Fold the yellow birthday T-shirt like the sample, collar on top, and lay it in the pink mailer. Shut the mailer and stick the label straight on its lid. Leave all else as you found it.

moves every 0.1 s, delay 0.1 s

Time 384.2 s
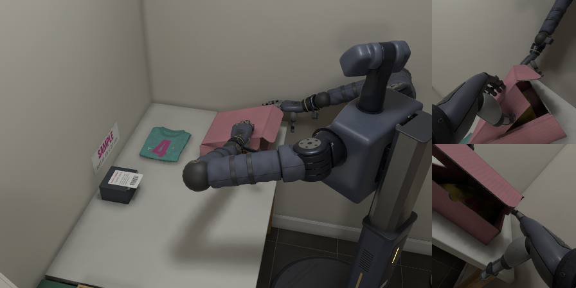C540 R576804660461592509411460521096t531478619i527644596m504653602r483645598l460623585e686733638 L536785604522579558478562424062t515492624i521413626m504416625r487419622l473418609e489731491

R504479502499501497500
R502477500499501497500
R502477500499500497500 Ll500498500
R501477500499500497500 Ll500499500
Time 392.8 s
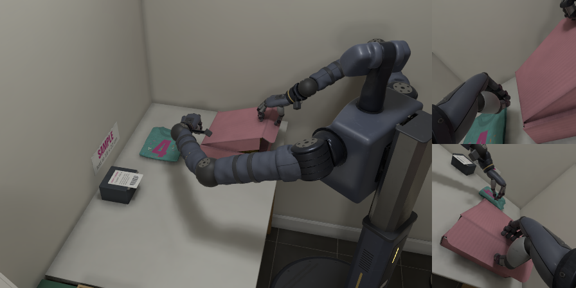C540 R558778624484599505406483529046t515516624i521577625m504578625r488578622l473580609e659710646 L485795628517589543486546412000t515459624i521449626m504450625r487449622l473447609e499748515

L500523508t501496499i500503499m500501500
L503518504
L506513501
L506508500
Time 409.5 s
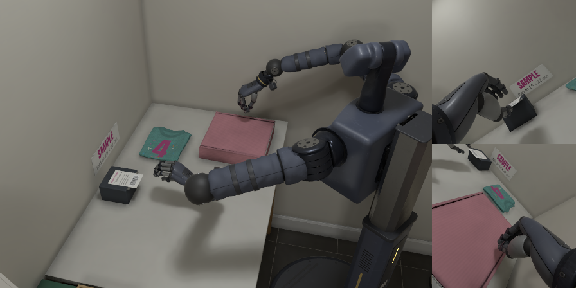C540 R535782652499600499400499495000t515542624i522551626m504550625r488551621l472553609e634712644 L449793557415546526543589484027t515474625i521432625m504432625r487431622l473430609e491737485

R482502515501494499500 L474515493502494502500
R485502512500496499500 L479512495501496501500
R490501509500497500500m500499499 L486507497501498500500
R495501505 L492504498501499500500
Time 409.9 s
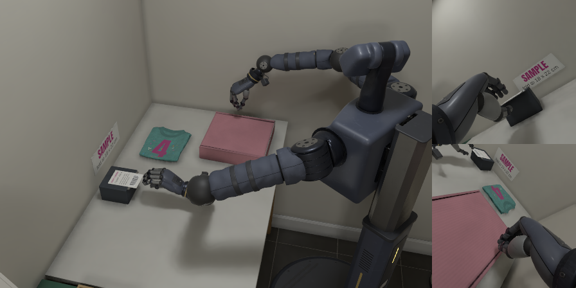C540 R528783658500600499401500487000t515542624i522551626m504550625r488551621l472553609e625718641 L440798555413544521543590489027t515474625i521432625m504432625r487431622l473430609e492741487

R498500502501499500500 L496501499
L499501500500499500500
R500500500
hold
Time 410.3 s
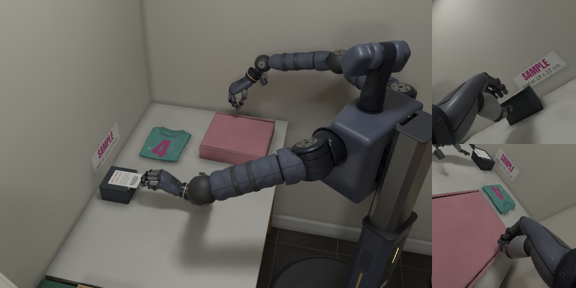C540 R527783659500600500401500486000t515542624i522551626m504550625r488551621l472553609e624719640 L439799555413544521543590490027t515474625i521432625m504432625r487431622l473430609e493742488

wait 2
L499499500
L497499501
L494499501
L493500502
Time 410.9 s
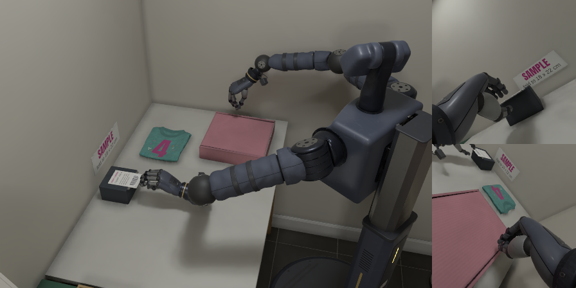C540 R527783659500600500401500487000t515542624i522551626m504550625r488551621l472553609e624719640 L437799555413544521543590490027t515474625i521432625m504432625r487431622l473430609e493742488

Rt500503499 L491500503
L489499503
L488499503
L488499502e499498506
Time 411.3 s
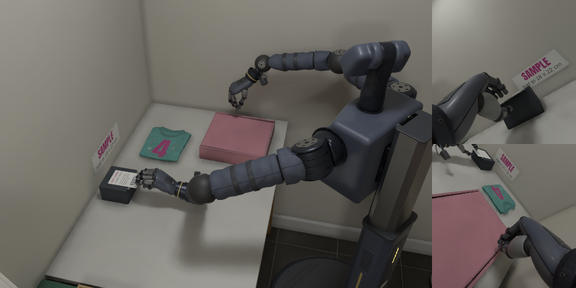C540 R527783659500600500401500487000t515542624i522551626m504550625r488551621l472553609e624719640 L433798556413544520543590490027t515474625i521432625m504432625r487431622l473430609e493742489

L490499502
L492499502
L494500501
L496500501
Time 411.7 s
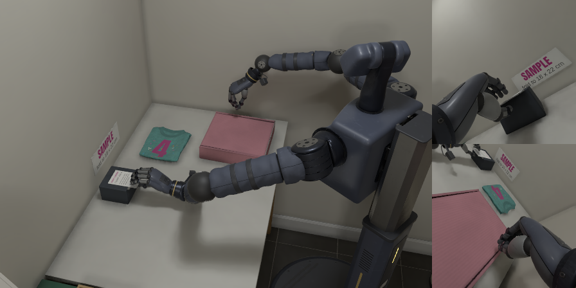C540 R527783659500600500401500487000t515542624i522551626m504550625r488551621l472553609e624719640 L429798557413544521543590490027t515474625i521432625m504432625r487431622l473430609e493742491

hold
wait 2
R500500500 Lt500494499i500504500m500505500r500506500l500505500
hold
Lt500495500m500505500r500506500l500505500
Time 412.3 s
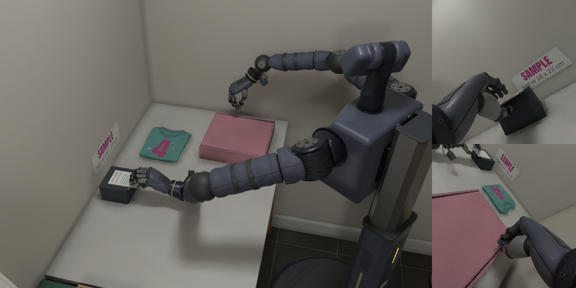C540 R527783659500600500401500487000t515542624i522551626m504550625r488551621l472553609e624719640 L428798557413544521543590490023t515472624i521434625m504435625r487434622l473432609e493742491

Lt500497500i500504500m500505500r500506500l500505500
Lt500497500m500505500r500506500l500505500
Lt500496500i500504500m500505500r500506500l500505500
Rt501504499 Li500504500m500505500r500506500l500505500
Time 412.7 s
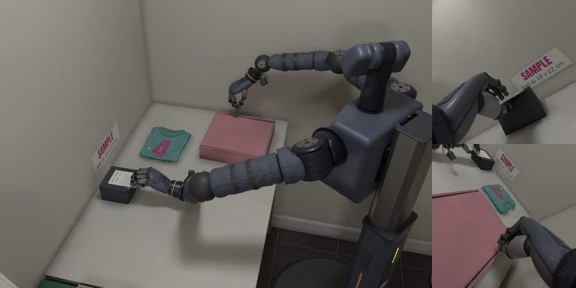C540 R527783659500600500401500487000t515542624i522551626m504550625r488551621l472553609e624719640 L428798557413544521543590490013t515467624i521438625m504441625r487442622l473438609e493742491

Lt500496500i500504500m500505500r500506500l500505500
Lt500496500i500504500m500505500l500506500
Lt500496500i500504500m500505500l500505500
Lt500496500i500504500m499500500
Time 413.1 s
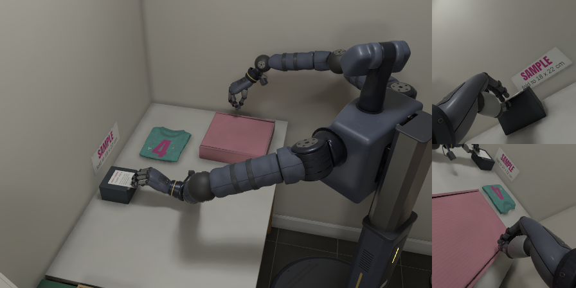C540 R527783659500600500401500487000t515542624i522551626m504550625r488551621l472553609e624719640 L428798557413544521543590490004t515463624i521443625m504446626r487448622l473445610e493742491

Lt500501500i500504500m500500499
Li500505500
Lt501495498i500501499m500504499r500502499l500503500
Lt501486496i499503498m500505499r500503499
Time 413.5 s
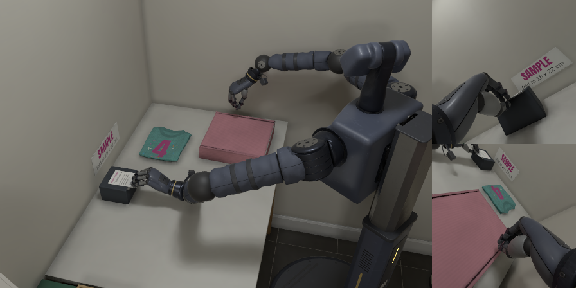C540 R527783659500600500401500487000t515542624i522551626m504550625r488551621l472553609e624719640 L428798557412544521543590490002t515464625i521447626m504446625r487448622l473447610e493742491

Lt502481493i499505497m500506498
Li499507497r501503499
Lt501485494m501507496r501505498
Lt501486495
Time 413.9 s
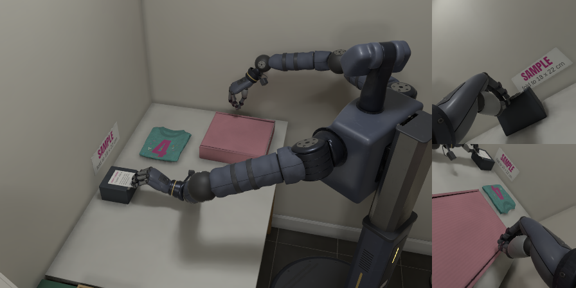C540 R528783659500600500401500487000t515542624i522551626m504550625r488551621l472553609e624719640 L428798557412544520542590490000t515459623i521447625m504447626r487448622l473450610e493742491

hold
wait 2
L500501500
L500500500
L500498500
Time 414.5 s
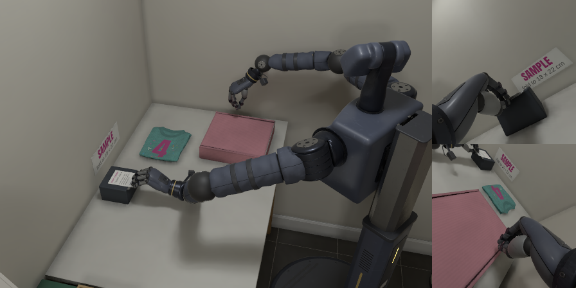C540 R527783659500600500401500487000t515542624i522551626m504550625r488551621l472553609e624719640 L428798557412544520542590490000t515459624i521447625m505447625r487449622l473450610e492742491

L500496500500500500500
L499495500
L499494500
L500493500
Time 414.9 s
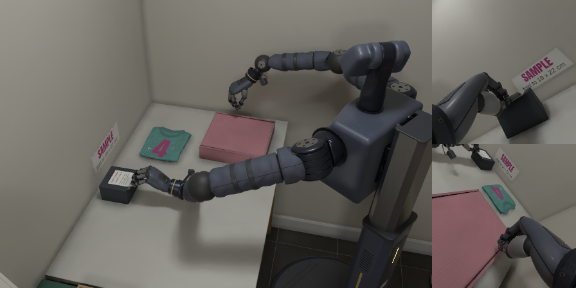C540 R527783659500600500401500487000t515542624i522551626m504550625r488551621l472553609e624719640 L428796557412544520542590490000t515459624i521448624m505448625r487450622l473450610e492740490

Rt500503499 L500494500
L499495500
L499494500
L500494500
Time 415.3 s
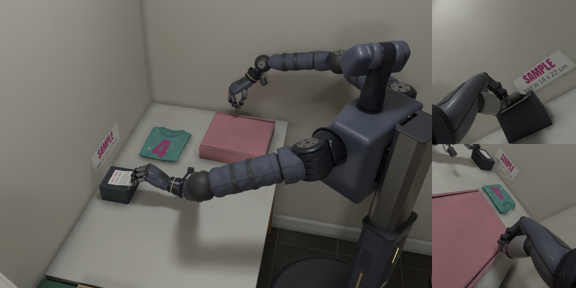C540 R527783659500600500401500487000t514542624i522551626m504550625r488551621l472553609e624719640 L428793557412544520542590490000t515458624i521447624m505448625r488453621l473450610e492739489

L500495500
L499494500
L498494500
L499494500
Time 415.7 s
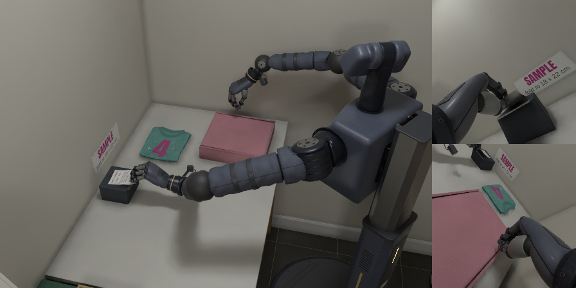C540 R527783659500600500401500487000t514542624i522551626m504550625r488551621l472553609e624719640 L427791557412544520542590490000t515458623i521447625m505448625r488453620l473450610e491738488

L499494500t500488495m500507496
L499494501
L500495500
L500495500
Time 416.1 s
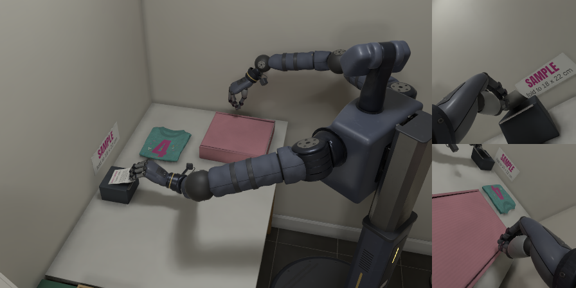C540 R527783659500600500401500487000t514542624i522551626m504550625r488551621l472553609e624719640 L427788558412544520543590490000t515458623i521447625m504448625r488453620l473450610e491736487

L500494500
L500494500e498493501
L500494500e498493501
L500494500e499496498
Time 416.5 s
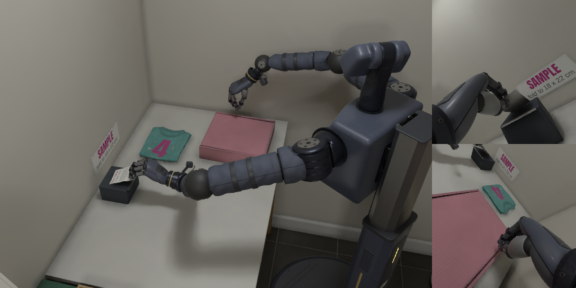C540 R527783659500600500401500487000t514542624i522551626m504550625r488551621l472553609e624719640 L427786558412544521542590490000t515458623i521447625m504448625r488453620l473450610e490734487

L499494500
L500494500
L500495500
L500495500
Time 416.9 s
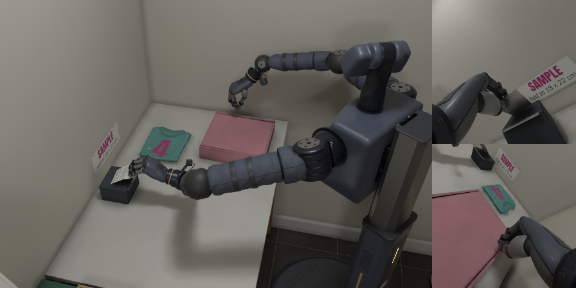C540 R527783659500600500401500487000t514542624i522551626m504550625r488551621l472553609e624719640 L427784558412544520542590490000t515458623i521447625m504448625r488453620l473450610e490733486

L500496500
hold
L500499500
Rt501504499 L500499500
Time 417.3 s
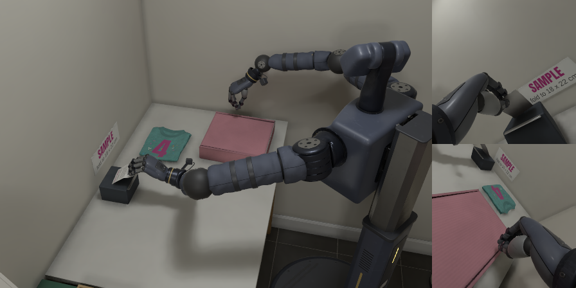C540 R527783659500600500401500487000t514542624i522551626m504550625r488551621l472553609e624719640 L427783558412544520542590490000t515458623i521447625m504448625r488453620l473450610e490732485

hold
Lt500489496i500508497
hold
L500498500
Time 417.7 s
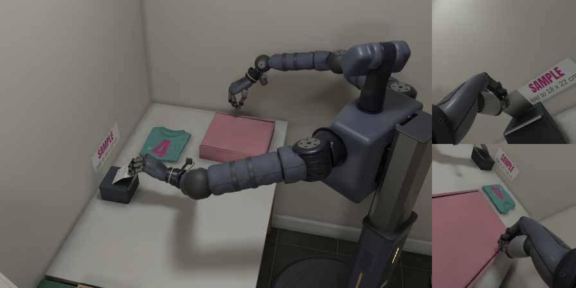C540 R527783659500600500401500487000t515542624i522551626m504550625r488551621l472553609e624719640 L427782558412544520542590490000t515458623i521447625m504448625r488453620l473450610e490732485

L501496500
L502491500
L502485501
L507481503
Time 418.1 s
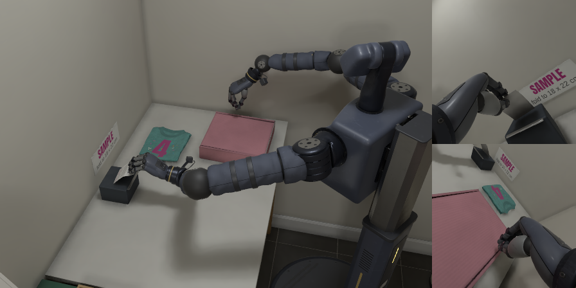C540 R527783659500600500401500487000t515542624i522551626m504550625r488551621l472553609e624719640 L427779558412544520542590490000t515458623i521447625m504448625r488453620l473450610e490731483

L514481505500501500500
L521482508
L528485512500501500500e499495502
L532490515500501500500e499497507
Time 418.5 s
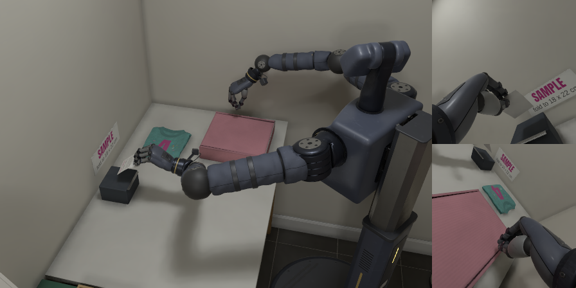C540 R527783659500600500401500487000t515542624i522551626m504550625r488551621l472553609e624719640 L436771561413544522542590490000t515458623i521447625m504448625r488453620l473450610e489728482

L533493516500501500500e499500512
L533495517500501500500e499501514
L533497518500501500500
L533498519500501500500
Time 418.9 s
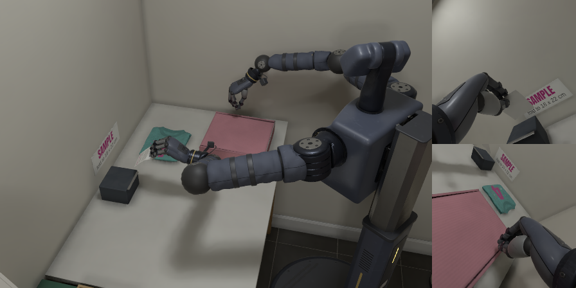C540 R527783659500600500401500487000t515542624i522551626m504550625r488551621l472553609e624719640 L451769569413544523542590489000t515458623i521447625m504448625r488453620l473450610e489728488

L532499519500501500500
Rt500503498 L531499520500501500500e502506523
L531499521500501500500e503505527
L530499522500501500500e504506527
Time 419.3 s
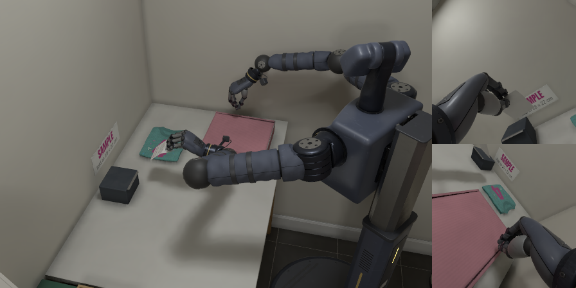C540 R527783659500600500401500487000t514541624i522551626m504550625r488551621l472553609e624719640 L465768578413544524542590488000t515458623i521447625m504448625r488453620l473450610e490731498

L530499522500501500500e506508528
L530499523e507508528
L530499523500501500500e509514524
Rt501504499 L529500523e511521519
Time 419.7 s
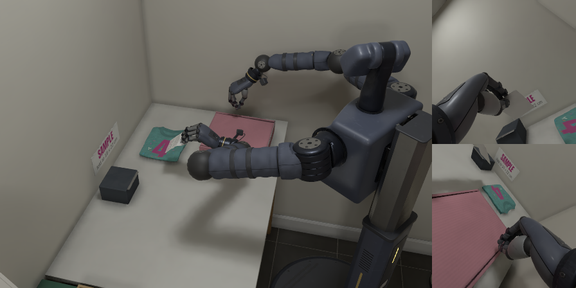C540 R527783659500600500401500487000t514541624i522551626m504550625r488551621l472553609e624719640 L478768588414544525542590488000t515458623i521447625m504448625r488453620l473450610e493736509

L529500523500501500500e514525518
L529499523e516527517
L529499523500501501500e517526517
L530500523500502501500e519525518
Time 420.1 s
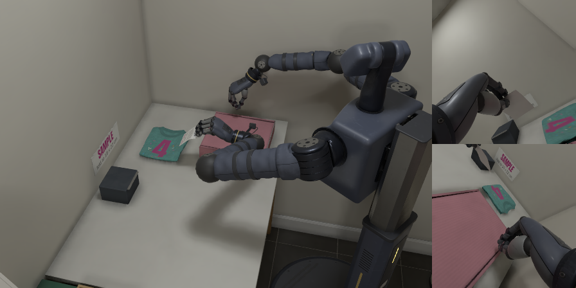C540 R527783659500600500401500487000t515541624i522551626m504550625r488551621l472553609e624719640 L491768598414544526542590487000t515458623i521447625m504448625r488453620l473450610e500747517

L530500523e521525518
Re499497500 L530500523e524525518
L529500522500501500500e526524517
L530501522e528524516
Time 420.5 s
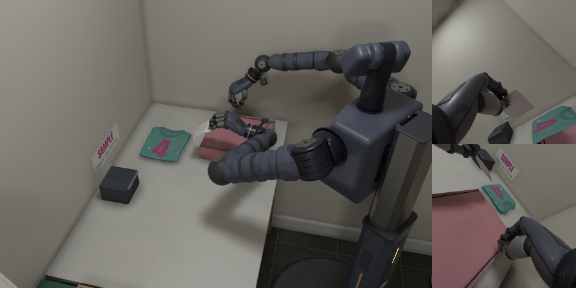C540 R527783659500600500401500487000t515541624i522551626m504550625r488551621l472553609e624718640 L504768608414544527542590486000t515458623i521447625m504448625r488453620l473450610e510758525

L530502522501501500500e531523516
L530503523e533522516
L529504523500501500500e533519516
L529505523500502500500
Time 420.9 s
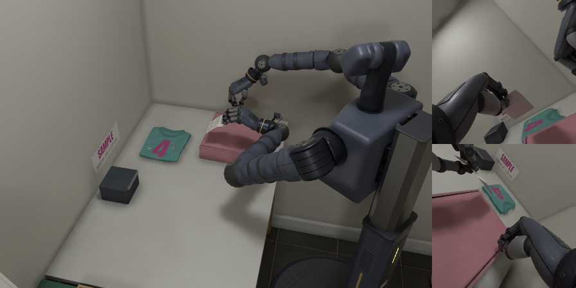C540 R527784659500600500401500487000t515541624i522551626m504550625r488551621l472553609e624718640 L517769618415544528542590486000t515458623i521447625m504448625r488453620l473450610e525767533

L529505523t499490496m500507496
L527506522
L525508521
L520509518500501500500
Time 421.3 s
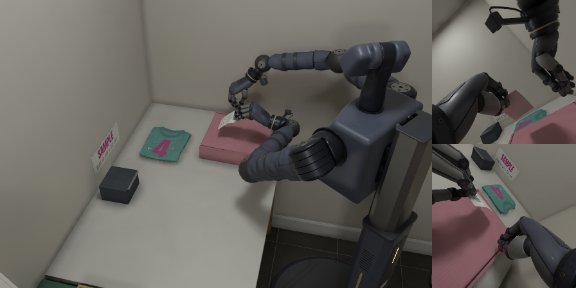C540 R527783659500600500401500487000t515541624i522551626m504550625r488551621l472553609e624718640 L529772628415544529541590486000t515459623i521447625m503449624r488453620l473450610e537769542

L514511513
Ri499497499 L509510508
L505507505
L503504503
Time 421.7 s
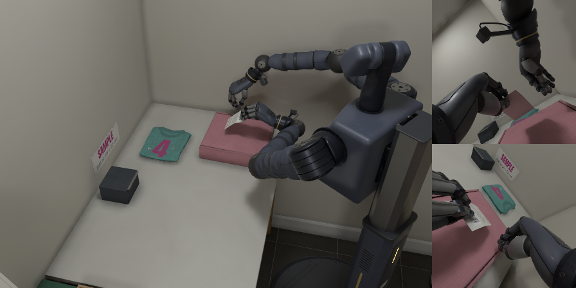C540 R527783659500600500401500487000t515541624i521551626m504550625r488551621l472553609e624718640 L533776632415544530541590486000t515459623i521447625m503449624r488453620l473450610e544769545

Ri500497499
hold
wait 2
L499501499
R499500500500499500500 L499502499
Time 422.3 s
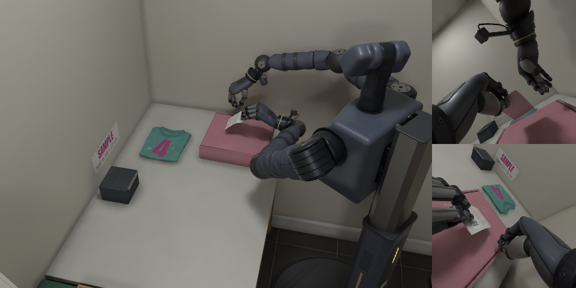C540 R527783659500600500401500487000t515541624i521551626m504550625r488551621l472553609e624718640 L533777632415544530541590486000t515459623i521447625m503449624r488453620l473450610e544769545

R498500499500497500500 L499504499
R498500497500496500500 L498505498499500500500
R497500496500496500500 L498507498
R496500495500495500500 L498508498499501501500
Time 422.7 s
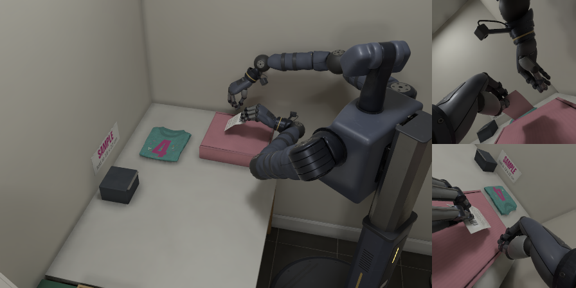C540 R527783658500600500402500481000t515541624i521551626m504550625r488551621l472553609e623719639 L533779632415544529541590485000t515459623i521447625m503449624r488453620l473450610e544770544

R494501494500495500500t501504499 L499508499499501501500
R493501493500495500500 L500508500499500500500e501499501
R493500492500494500500 L501508500
R492500491500494500500 L500507500
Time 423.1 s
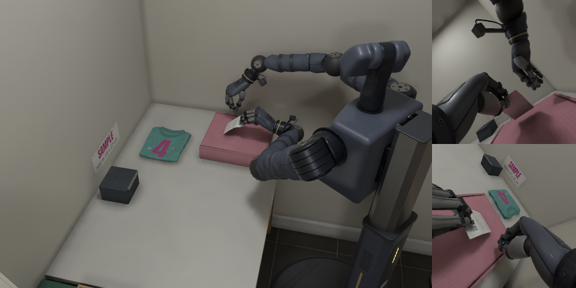C540 R524784655500600500404500473000t515542624i521551626m504550625r488551621l472553609e619721638 L532782632415544529541590484000t515459623i521447625m503449624r488453620l473450610e544770544

R492502490500495500500 L500508500
R492502488500496500500 L500507500500500499500
R494503487500497500500 L501506499
R494504486500497500500 L503505499499500499500
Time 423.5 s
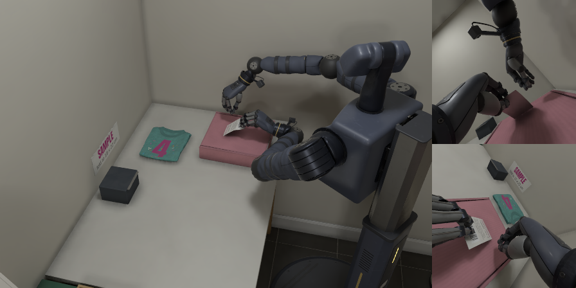C540 R520785650500600500406500467000t515542624i521551626m504550625r488551621l472553609e616722636 L532786631415545529541590483000t515459623i521447625m503449624r488453620l473450610e546771543

R495505486500497500500 L504505499499500499500
R496505486500497500500 L503506499500500498500
R496505486500497500500e497499498 L503506499500500498500
R496506486500497500500 L503506499499500498500
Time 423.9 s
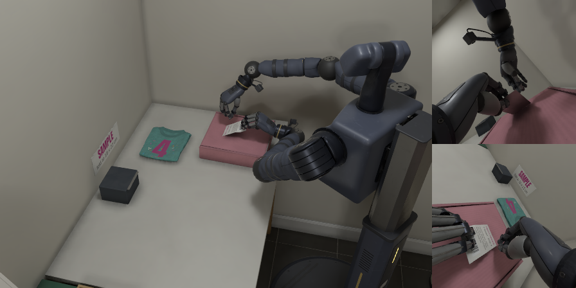C540 R518787644500600500407500463000t515542624i521551626m504550625r488551621l472553609e614723635 L534788631416547529543588483000t515459623i521447625m503449624r488453620l473450610e547772543

R497506487 L503506499499500498500
R498507487500498500500 L503506499499500497500
R498507488 L503505499
R499507490500499500500 L502504499499500498500
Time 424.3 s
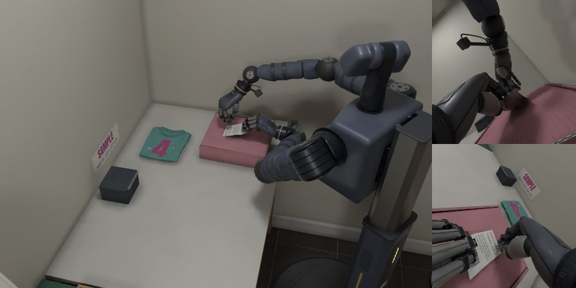C540 R517790638500600500408500460000t515542624i521551626m504550625r488551621l472553609e613724634 L535791631418550528546587481000t515459623i521447625m503449624r488453620l473450610e548773543

R500505493500499500500 L501503499
R500503496 L501502500500500499500
R500501498
hold
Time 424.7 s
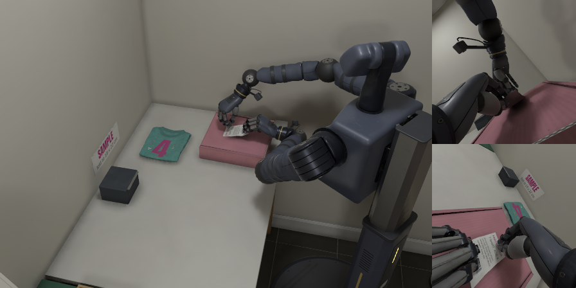C540 R517792636500600500409500459000t515542624i521551626m504550625r488551621l472553609e613725634 L536792631419551528548586481000t515459623i521447625m503449624r488453620l473450610e549773543

L500500499
hold
Lt499489496i499508496
R500501500
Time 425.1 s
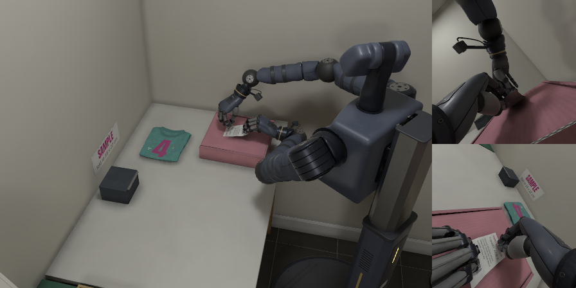C540 R517792636500600500409500459000t515542624i521551626m504550625r488551621l472553609e613725634 L536792630419551528548586481000t515459623i521448625m503449624r488453620l473450610e549773542

R500502500
R500504500
R500505500
R500507500
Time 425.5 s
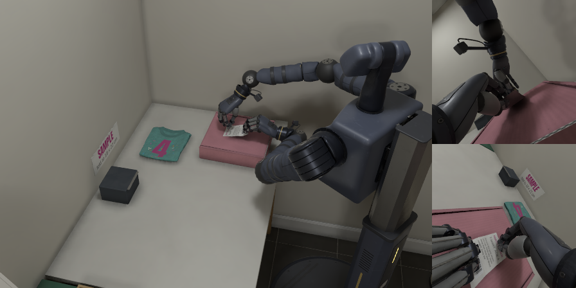C540 R517793636500600500409500459000t515542624i521551626m504550625r488551621l472553609e613726634 L536792630419551528548586481000t514459623i521447624m503449624r488453620l473450610e549773542

R500508500
R501507499
R501506499
R500505500 L500500500
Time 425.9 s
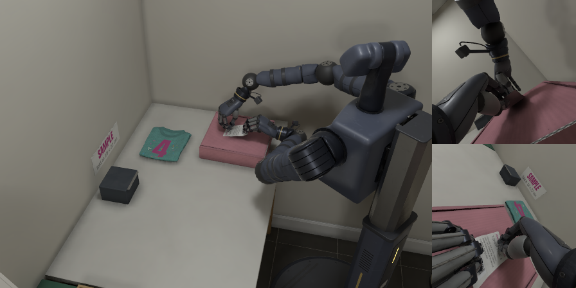C540 R517796636500600500409500459000t515542624i521551626m504550625r488551621l472553609e613728633 L536792630419551528548586481000t514459623i521447624m503449624r488453620l473450610e549773542

R500503500
Rt500503499
hold
hold
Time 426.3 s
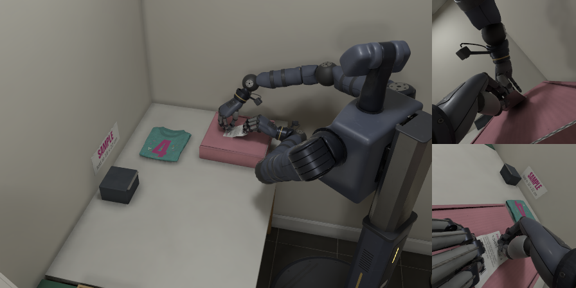C540 R517797636500600500409500459000t514541624i521551626m504550625r488551621l472553609e612728633 L536792631419551528548586481000t514459623i521447624m503449624r488453620l473450610e549773543

R500501500
R500502500
R500504500
R500504500 Lm501508496
